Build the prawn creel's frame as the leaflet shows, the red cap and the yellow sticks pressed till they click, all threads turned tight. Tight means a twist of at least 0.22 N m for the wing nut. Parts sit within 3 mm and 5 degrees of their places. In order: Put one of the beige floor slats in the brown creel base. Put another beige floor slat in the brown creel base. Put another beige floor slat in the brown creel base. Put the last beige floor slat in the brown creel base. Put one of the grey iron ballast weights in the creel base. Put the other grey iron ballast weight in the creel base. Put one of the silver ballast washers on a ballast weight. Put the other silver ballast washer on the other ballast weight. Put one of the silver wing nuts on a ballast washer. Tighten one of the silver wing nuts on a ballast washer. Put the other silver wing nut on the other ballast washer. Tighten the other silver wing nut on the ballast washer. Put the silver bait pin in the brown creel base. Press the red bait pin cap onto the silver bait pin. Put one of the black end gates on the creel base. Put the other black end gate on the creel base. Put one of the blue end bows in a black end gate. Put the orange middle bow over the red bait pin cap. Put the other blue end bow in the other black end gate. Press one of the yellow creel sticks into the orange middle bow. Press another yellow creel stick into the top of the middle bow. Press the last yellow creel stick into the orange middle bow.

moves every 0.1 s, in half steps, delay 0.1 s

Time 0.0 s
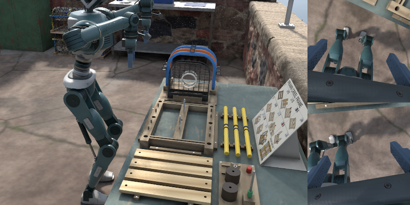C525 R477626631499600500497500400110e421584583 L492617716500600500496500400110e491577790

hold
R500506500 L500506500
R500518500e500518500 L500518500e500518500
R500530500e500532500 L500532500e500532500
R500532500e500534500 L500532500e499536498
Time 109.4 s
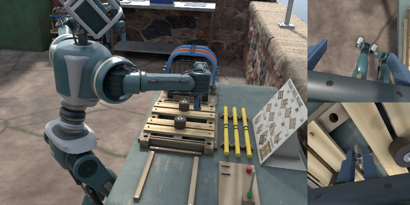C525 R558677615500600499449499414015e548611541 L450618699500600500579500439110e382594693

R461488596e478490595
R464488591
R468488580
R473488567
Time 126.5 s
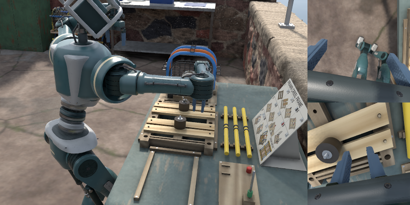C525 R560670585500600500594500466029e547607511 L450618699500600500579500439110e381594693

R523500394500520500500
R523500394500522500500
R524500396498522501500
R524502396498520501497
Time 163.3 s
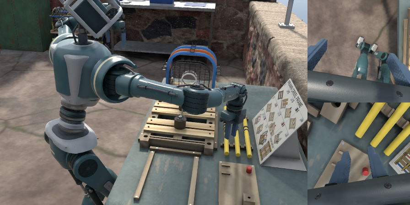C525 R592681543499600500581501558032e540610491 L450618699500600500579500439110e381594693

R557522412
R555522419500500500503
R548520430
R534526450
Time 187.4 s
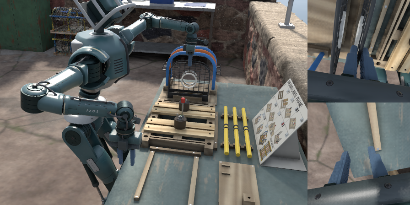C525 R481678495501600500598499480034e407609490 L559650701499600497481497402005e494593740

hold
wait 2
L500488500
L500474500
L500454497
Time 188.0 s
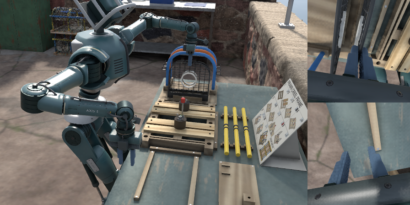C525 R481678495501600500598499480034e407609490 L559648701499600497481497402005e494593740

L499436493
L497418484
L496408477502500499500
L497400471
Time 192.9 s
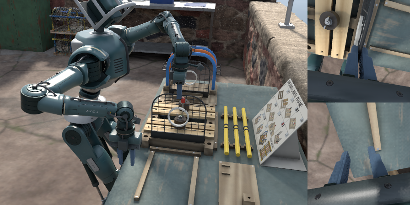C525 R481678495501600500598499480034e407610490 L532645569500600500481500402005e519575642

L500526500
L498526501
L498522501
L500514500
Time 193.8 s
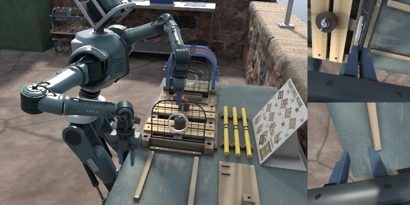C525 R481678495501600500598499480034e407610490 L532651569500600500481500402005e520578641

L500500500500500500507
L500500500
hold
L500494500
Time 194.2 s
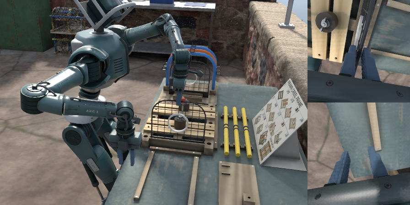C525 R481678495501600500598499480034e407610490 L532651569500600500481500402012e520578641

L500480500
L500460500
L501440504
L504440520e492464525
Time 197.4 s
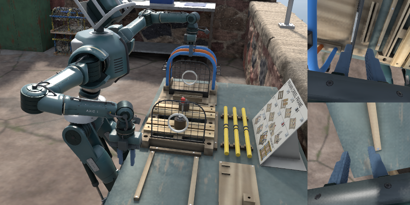C525 R481678495501600500598499480034e407610490 L560636710500600503481503402025e492589740

hold
hold
hold
hold
L502512499
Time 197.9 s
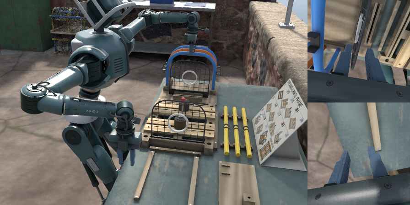C525 R481678495501600500598499480034e407610490 L561636711501600504481504402025e492590741

L502524499
L500538500
L500542500
L500542500
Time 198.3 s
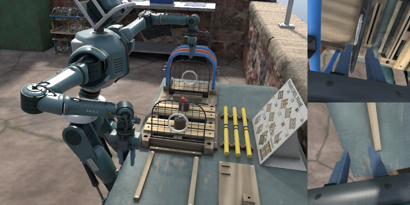C525 R481678495501600500598499480034e407610490 L561642711501600504481504402025e492592741

L500536500
L500528500
L500518500
L500510500
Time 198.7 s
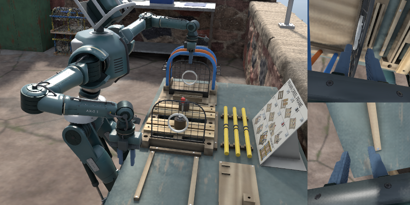C525 R481678495501600500598499480034e407610490 L561649711501600504481504402025e492594741

hold
hold
L500500500500500500474
hold
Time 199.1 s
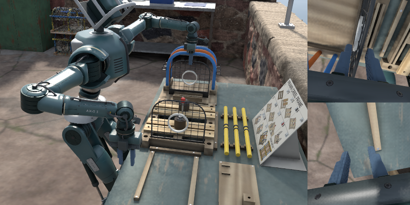C525 R481678495501600500598499480034e407610490 L561650711501600504481504402025e492594742

hold
hold
hold
hold
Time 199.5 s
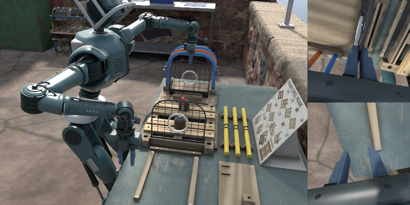C525 R481678495501600500598499480034e407610490 L561650711501600504481504402005e492594742

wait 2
L500486500
L500470500
L500450500
L500436500497500500500
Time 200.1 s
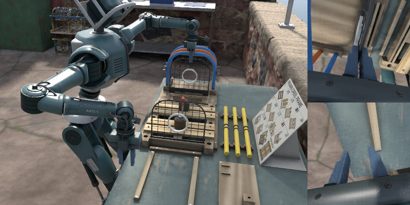C525 R481678495501600500598499480034e407610490 L561645711500600503481503402005e492593741

L502436496
L498448486496500498500
L492470457497500500500
L488488427
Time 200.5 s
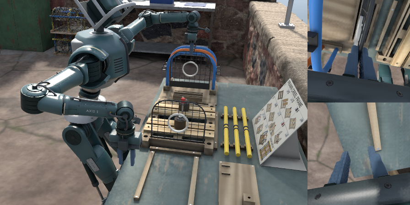C525 R481678495501600500598499480034e407610490 L560634707501600501481501402005e493590740

L484498404
L482500395e526474475
L478502393497500500500e529470470
L480500396e533470464
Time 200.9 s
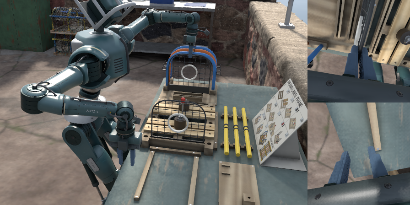C525 R481678495501600500598499480034e407610490 L556634686500600501481501402005e499585735

L484500406
L485502421
L489512444
L493520467
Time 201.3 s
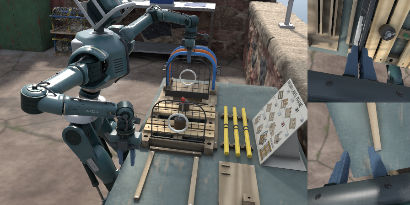C525 R481678495501600500598499480034e407610490 L553636669500600500481500402005e505581728

L498522486
L499520496
hold
hold
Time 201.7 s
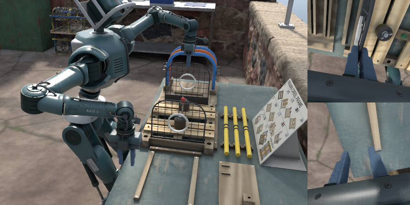C525 R481678495501600500598499480034e407610490 L552640667500600500481500402005e507582727

hold
L500506500
L500512500
L498514501
L500510500
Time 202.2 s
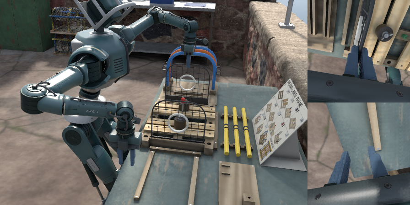C525 R481678495501600500598499480034e407610490 L552641667500600500481500402005e507583727

L500510500
L500510500
L500516500
L500522500e503500497
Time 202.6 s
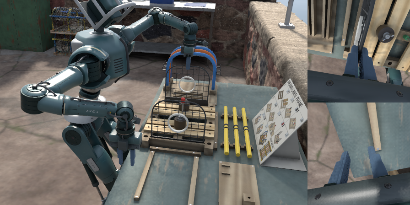C525 R481678495501600500598499480034e407610490 L552644667500600500481500402005e507584728

L500526500
L500524500
L498520501
L498514501
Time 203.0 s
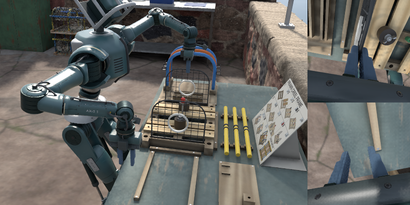C525 R481678495501600500598499480034e407610490 L552650667500600500481500402005e508585728

L500506500
hold
hold
L500502500500500500510
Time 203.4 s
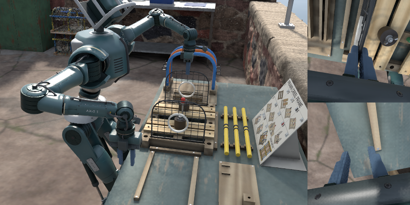C525 R481678495501600500598499480034e407610490 L552651667500600500481500402005e508585727

L500502500500500500507
hold
hold
L500492500
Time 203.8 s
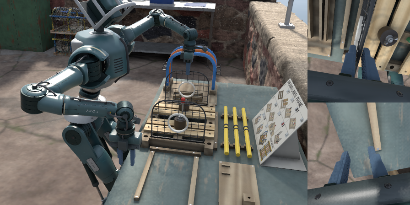C525 R481678495501600500598499480034e407610490 L552651667500600500481500402012e508585727

L500480500
L500458500
L500432500
L501414504e486470499
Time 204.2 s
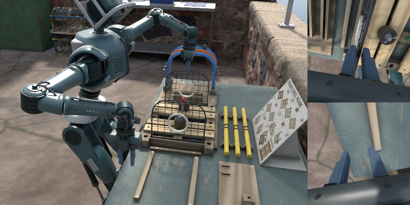C525 R481678495501600500598499480034e407610490 L552645667500600500481500402012e507583728

L503410513e481470503
L507426536499500496506e475484514
L512452566499500493500
L515478589499500490510
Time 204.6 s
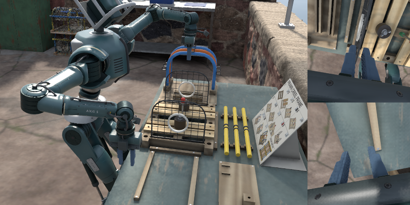C525 R481678495501600500598499480034e407610490 L553628672502600499481500402018e501580731

L519496599498500488500
L520504604498500488505
L521506605500500487500
L520506604500500487505e453536534
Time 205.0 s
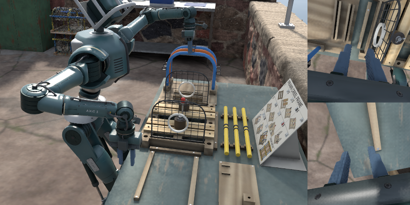C525 R481678495501600500598499480034e407610490 L558626694511599498481500402028e492589741

L520508604500500487500e456534529
L519506602498500488505e463534524
L519506597498500488500e469530519
L516504584499500490503
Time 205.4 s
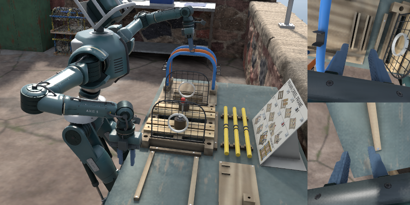C525 R481678495501600500598499480034e407610490 L562628716520598496481500402038e483596746

L512504566501500492500
L509502548500500494500
L507502530
L506502516500500497500
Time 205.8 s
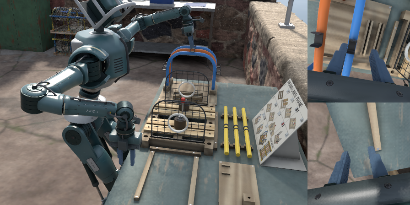C525 R481678495501600500598499480034e407610490 L564628729525597495480500402041e481599747

L502500506
hold
hold
hold
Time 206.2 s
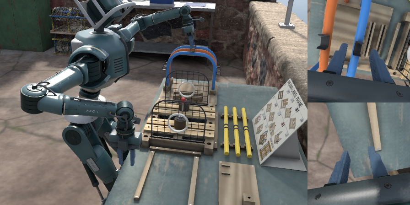C525 R481678495501600500598499480034e407610490 L565628730526596495480501402041e480599747

L500512500
L497526500500498500500
L497538500
L500542500
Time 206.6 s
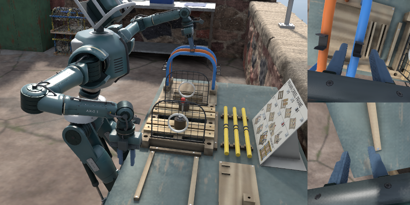C525 R481678495501600500598499480034e407610490 L565633730526596496481501402041e479601748

L500542500
L500536500
L500526500
L500518500
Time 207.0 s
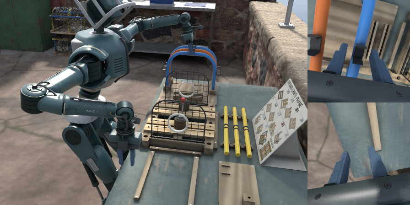C525 R481678495501600500598499480034e407610490 L565641730526596496481501402041e478603749

L500510500
hold
hold
L500500500500500500460
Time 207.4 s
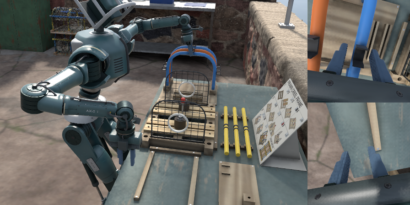C525 R481678495501600500598499480034e407610490 L565642730526596495481501402041e478603749

hold
hold
hold
hold
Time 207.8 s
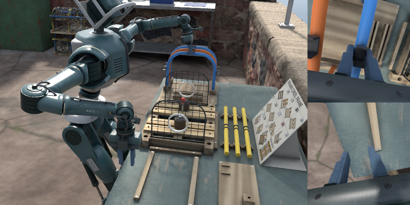C525 R481678495501600500598499480034e407610490 L565642730526596495481501402019e478603749

hold
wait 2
L500486500
L500472500
L500454500
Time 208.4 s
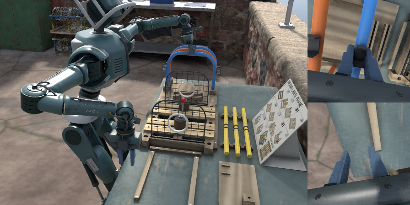C525 R481678495501600500598499480034e407610490 L565639730526597495481500402019e478603748

L500440500
L499432496
L498432488
L494452465e512472492
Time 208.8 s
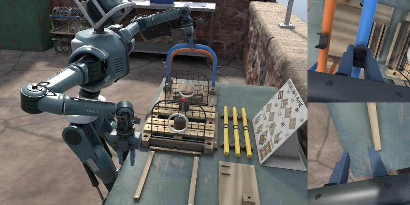C525 R481678495501600500598499480034e407610490 L564626729526597496481501402019e481599747

L489472441e506478495
L484488416500500500500
L480498402
L480502396
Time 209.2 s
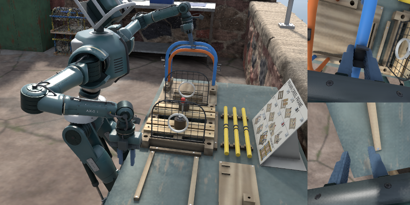C525 R481678495501600500598499480034e407610490 L561623713526597496481501402019e483595746

L480500393
L480500396
L480500396e530462477
L480500393
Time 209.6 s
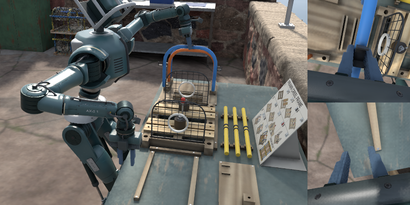C525 R481678495501600500598499480034e407610490 L556623688526597496481501402019e489589742

L482498395
L480500396
L480500396e544456453
L479500395e544452444
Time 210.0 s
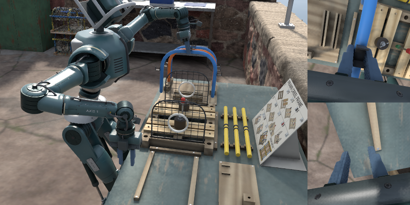C525 R481678495501600499598499480034e407610490 L552623668525597496481500402019e498580734

L480498396e544452437
L480498396e544454431
L482498395e543458424
L482500395e541462418
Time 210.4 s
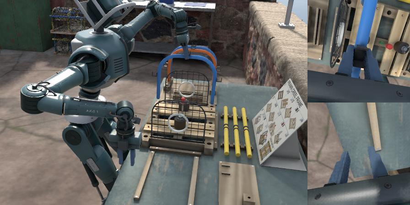C525 R481678495501600499598499480034e407610490 L548623645525597496481501402019e507570719

L482500395e537466414
L480498396e533470412
L480500396e529476407
L479500395e524480404
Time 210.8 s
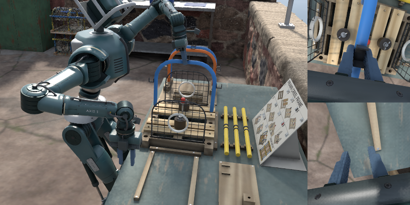C525 R481678495501600499598499480034e407610490 L543624623525597496481500402019e515563699

L480500396e518484404
L480500396e514488402
L480500396e508492401
L482500395e501496399
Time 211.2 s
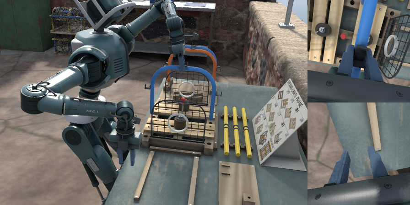C525 R481678495501600499598499480034e407610490 L538624600525597496481500402019e518561677

L482498395e497502400
L480498399e492508404
L481500406e487510411
L484504419e487512422
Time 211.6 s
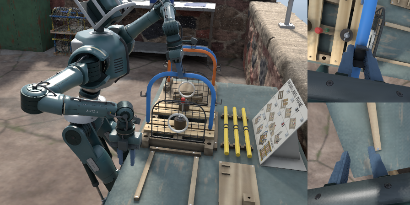C525 R481678495501600500598499480034e407610490 L534624578525597496481500402019e516562656

L490510435e488514439
L493524461e496516464
L499538483e503516482
L499534496
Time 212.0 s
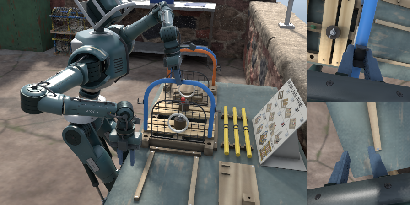C525 R481678495501600500598499480034e407610490 L532629569525597495481500402019e515565646

L500522500
hold
hold
hold
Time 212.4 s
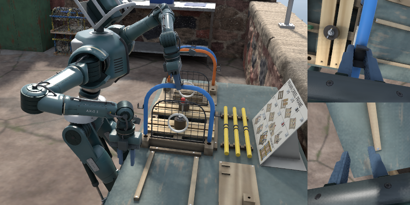C525 R481678495501600500598499480034e407610490 L532632569525597495481500402019e516566646

L502506499500502500500
L503512500
L503514500
L500510500
L500510500
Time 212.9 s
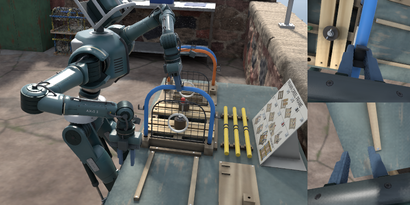C525 R481678495501600500598499480034e407610490 L533635569525597495480500402019e516568646

L500512500
L500518500
L500524500
L500526500
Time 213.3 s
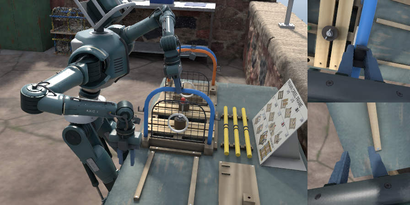C525 R481678495501600500598499480034e407610490 L533638569525597495480500402019e517569645

L500526500
L500520500
L500514500
L500508500
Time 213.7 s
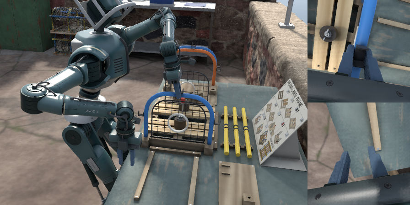C525 R481678495501600500598499480034e407610490 L533643569525597495480500402019e518571645

hold
hold
hold
L501502502500500500523
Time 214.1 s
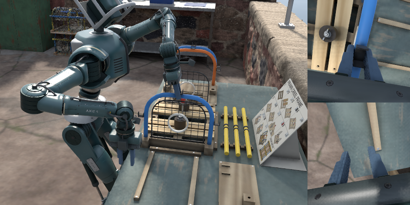C525 R481678495501600500598499480034e407610490 L532643569525597495480500402019e518571645

hold
hold
hold
hold
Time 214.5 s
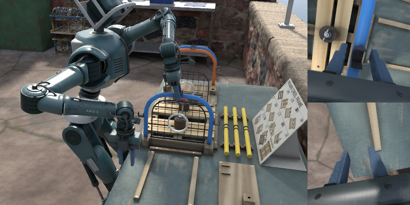C525 R481678495501600500598499480034e407610490 L533644569525597495480500402042e518571645

hold
L500492500
L500480500e493488501
L499460498e490480503
L499438498e487476506
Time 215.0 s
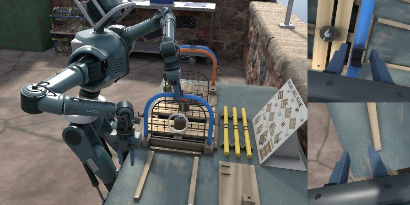C525 R481678495501600500598499480034e407610490 L533641569525597495480500402042e517569645

L501428504e488474513
L504436517e492474522
L508456540e501476541
L513480568e510482568
